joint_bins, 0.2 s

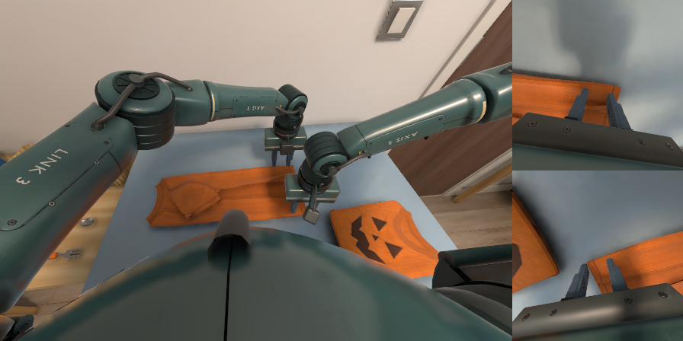R joints 103 40 -125 130 -100 64 -83, 316 -150 43, 0 -1 -100, 12 99 -1, 34. L joints 90 -15 -112 52 -76 73 62, 481 -125 43, 0 -1 -100, -6 -100 1, 34. Torso joints 366. Base. Head -6 52. Camera 104 -8 488, 62 -6 -78, -10 -99 0

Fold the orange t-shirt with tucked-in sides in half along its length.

129 126 124 128 125 123 112 78 123 117 127 111 129 129 132 79 128 128 128 128 128 128
